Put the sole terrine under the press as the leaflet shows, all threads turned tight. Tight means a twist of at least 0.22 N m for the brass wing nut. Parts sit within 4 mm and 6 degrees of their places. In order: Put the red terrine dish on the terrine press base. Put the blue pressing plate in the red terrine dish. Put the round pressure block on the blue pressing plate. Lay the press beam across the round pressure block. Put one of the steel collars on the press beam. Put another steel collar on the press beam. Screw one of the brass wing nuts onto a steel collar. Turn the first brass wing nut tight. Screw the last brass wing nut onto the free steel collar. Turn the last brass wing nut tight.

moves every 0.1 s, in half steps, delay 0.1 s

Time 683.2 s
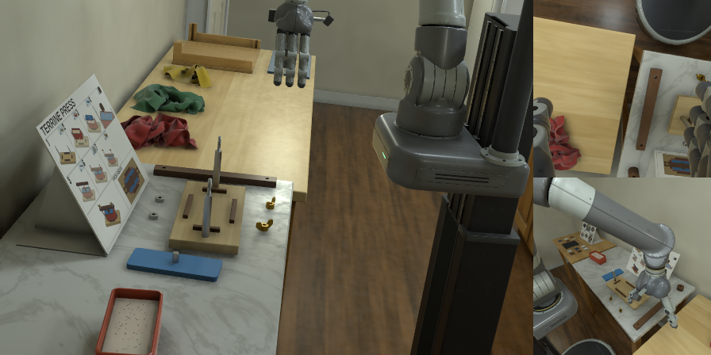C522 R528627765500600500503500400152t500408676i530590678m500590678r470590678e595512708

hold
B505500500
B516500500
B525500500
B525500500
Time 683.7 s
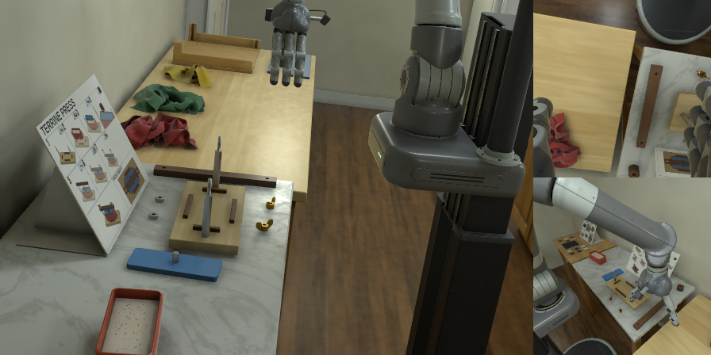C522 R522627764500600500503500400152t500408676i530590678m500590678r470590678e588512708

B514500500
hold
hold
hold
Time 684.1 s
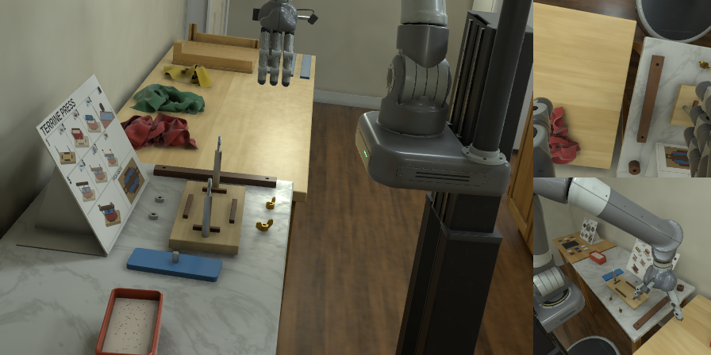C522 R519627764500600500503500400152t500408676i530590678m500590678r470590678e585512708

hold
hold
hold
R498498487t500506500i500494500m500494500r500494500
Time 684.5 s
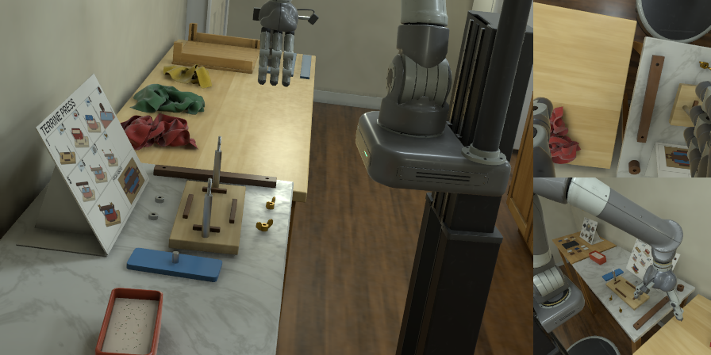C522 R518627764500600500503500400152t500408676i530590678m500590678r470590678e585512708

R494498473t500512500i500488500m500488500r500488500
R490502451i500489500m500489500r500489500
R485508430t500509499i500490499m500490499r500490499
R476514409t500507499i500490499m500490499r500490499
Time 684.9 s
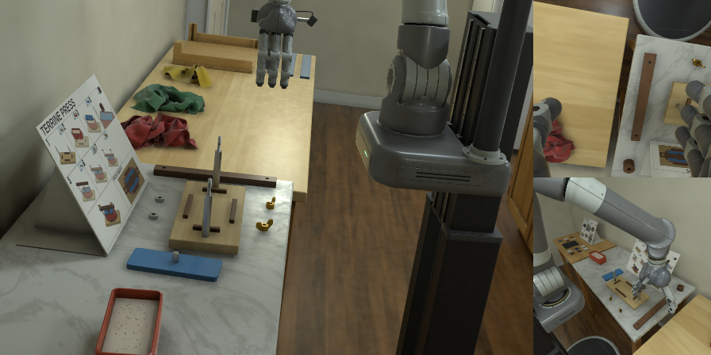C522 R516628754500600500503500400134t500420676i530577678m500577678r470577678e584510702

R473520393500504500500t500507500i500489500m500489500r500489500
R472522384500512500500t500507500i500495500m500495500r500495500
R472522381500520500500t500507500i500496500m500496500r500496500
R472522381499526501500t500499500i500498500m500498500r500498500
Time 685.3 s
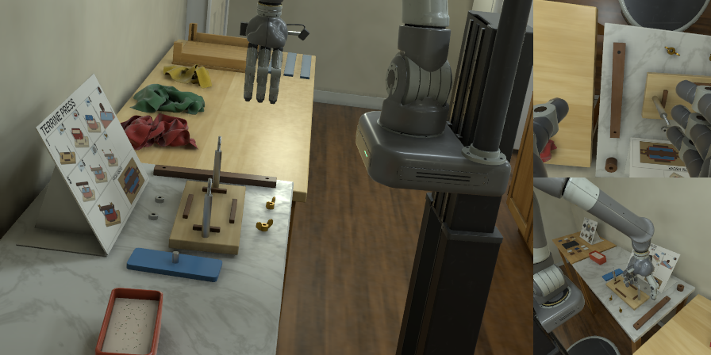C522 R510633729500600501494501400116t500428676i530568678m500568678r470568678e582508691

R472522381497530500500t500507501i500492500m500492500r500492500
R471522383497534500500t500503499i500499500m500499500r500499500
R471524383499536501500t500508500i500497500m500497500r500497500
R472524381499538501500t500501499i500503500m500503500r500503500
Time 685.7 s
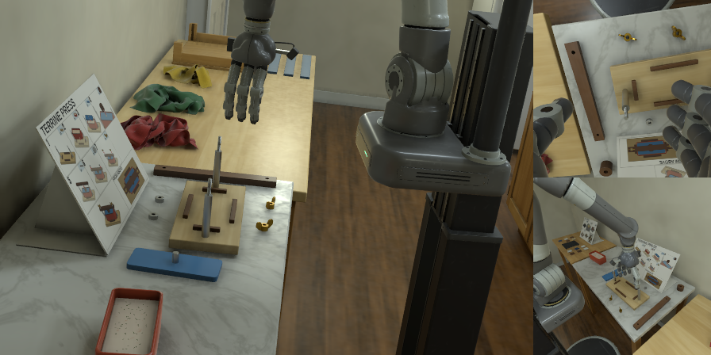C522 R503638702500600501469501405108t500432676i530563678m500563678r470563678e579508687

R472524381499540501500e470508513
R471524386497542500500
R471522388497542500500
R471522386499544501500
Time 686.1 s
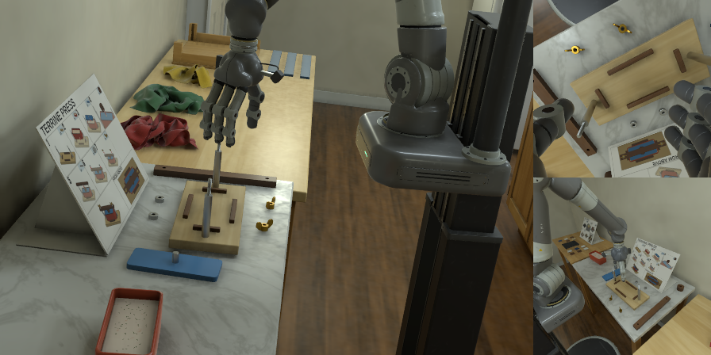C522 R497643676501600501440501420110t500432676i530565678m500565678r470565678e570510689

R472524381499546501500
R472524381499544501500
R469524384497544503500
R471524383497544503500
